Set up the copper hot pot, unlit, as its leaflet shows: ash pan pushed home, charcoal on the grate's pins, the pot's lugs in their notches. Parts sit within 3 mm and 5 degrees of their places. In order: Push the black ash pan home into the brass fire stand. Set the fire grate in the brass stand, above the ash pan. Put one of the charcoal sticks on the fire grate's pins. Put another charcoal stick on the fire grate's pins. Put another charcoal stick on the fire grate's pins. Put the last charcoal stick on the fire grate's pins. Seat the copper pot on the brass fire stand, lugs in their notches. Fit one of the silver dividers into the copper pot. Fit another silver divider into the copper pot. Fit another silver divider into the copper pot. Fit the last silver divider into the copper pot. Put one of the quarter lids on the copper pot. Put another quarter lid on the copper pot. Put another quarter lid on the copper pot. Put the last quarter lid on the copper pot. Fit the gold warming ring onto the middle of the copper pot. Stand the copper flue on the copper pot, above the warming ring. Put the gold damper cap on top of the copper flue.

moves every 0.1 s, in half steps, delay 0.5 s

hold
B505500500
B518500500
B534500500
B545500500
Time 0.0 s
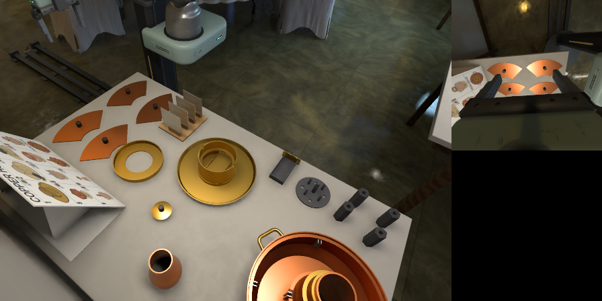C553 R377622458500600500557500582110e442516499

B548500499
B542500499
B530500500
B513500500
hold
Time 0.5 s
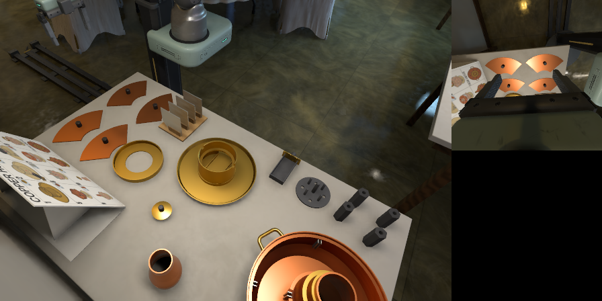C553 R385622452500600500557500582110e448516495

hold
R500504500 B501500500
R501514498e500514500
R501530498e502532501
R499544502e500542500
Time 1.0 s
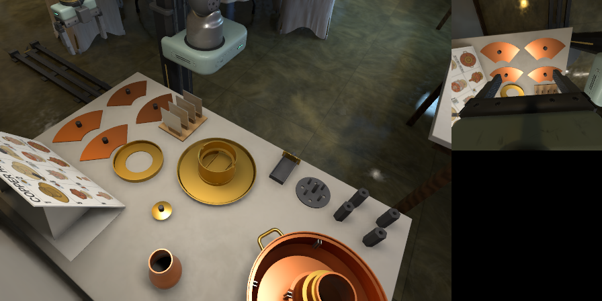C553 R399622443500600500557500582110e464516484

R500552500e497544497
R500550500e497542497
R500542500e500540500
R500538500e502540501
R500530500e503540503
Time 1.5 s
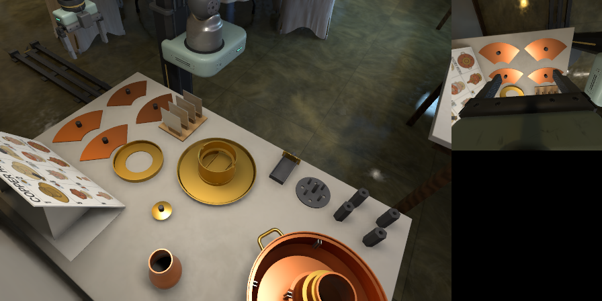C553 R398628443500600500557500582110e463519484

R500516500e505528506
hold
hold
hold
hold
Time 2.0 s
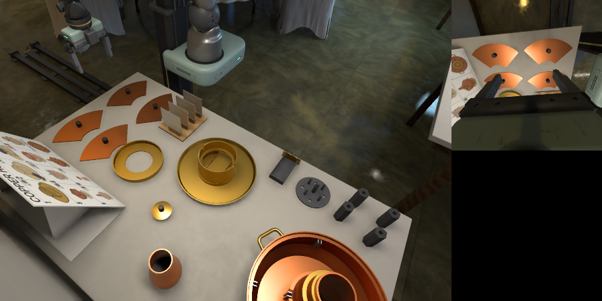C553 R399640443500600500557500582110e463531483

R521506494500504500460
R544510486500508500460
R572514476500512500460
R593518469500518500472
R607520465500522500500
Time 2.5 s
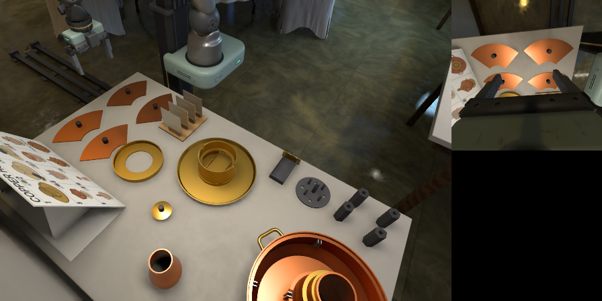C553 R399641443500600500557500582110e464534484

R608520466500526500500
R610520466500528500500
R611520464500528500500
R609520464501530498500
R608520466501530498500
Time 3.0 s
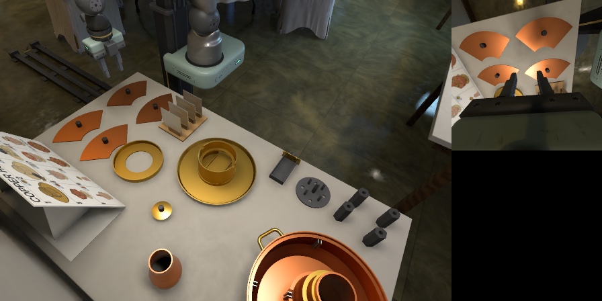C553 R417645437499600500567500575042e470533485

R608520466500532500500
R608520466500532500500
R608518466499532498500
R607518465499534498500
R607520465500534500500
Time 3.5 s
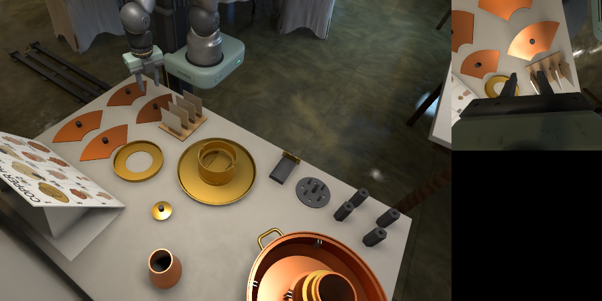C553 R448651427499600500584500554042e479531487

R607520463500534500500
R608520466499534498500e514514454
R608522466499534498500
R607522465500534500500
R608522466500534500500
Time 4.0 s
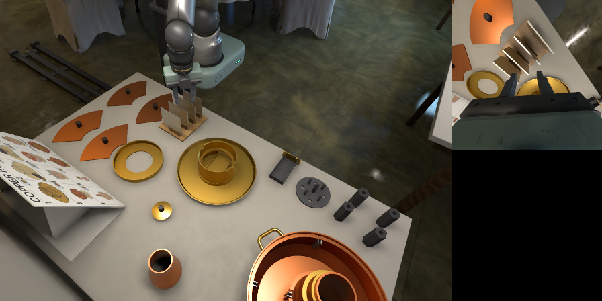C553 R478656417499600500597501525042e483532481

R607522465498532499500
R607522465498532499500
R608524466501532498500
R607524465501530498500
R607526463498530499500
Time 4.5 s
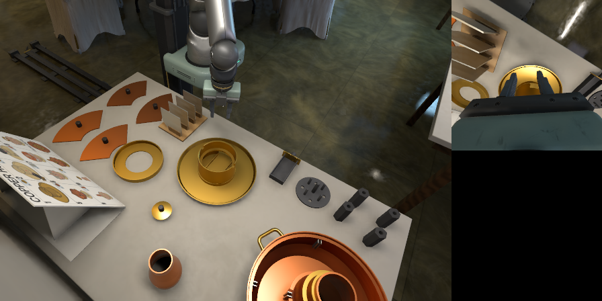C553 R508662407499600501600501493042e489536467

R608528466498528499500
R608530466498526499500e564548461
R604532466498526499500
R588530470500520500500
R570524477500514500500
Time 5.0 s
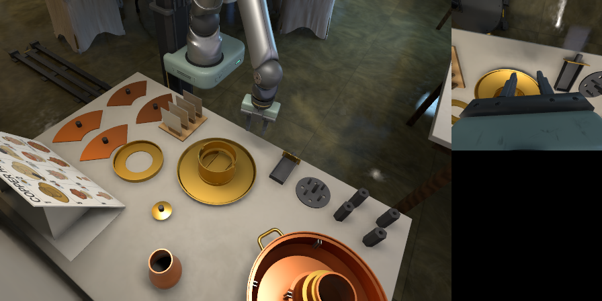C553 R542669396500600501592501460042e508547451

R544516484499510498500
R525510493
R509504497
hold
hold
